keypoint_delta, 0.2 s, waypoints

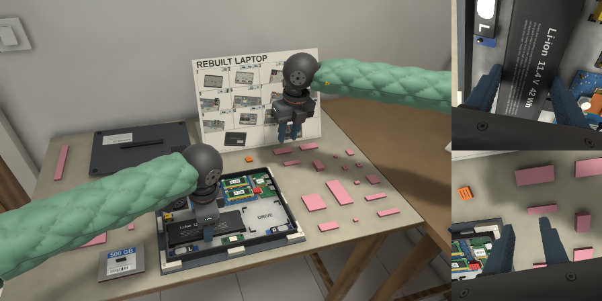R 188 530 662, -1 100 0, 94 1 33, 31. L -45 607 405, 0 100 0, -25 0 97, 58. Camera 635, 1 66 75, 100 -1 0

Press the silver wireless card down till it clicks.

R500500500500500499500500499 L499500499499499510504500491
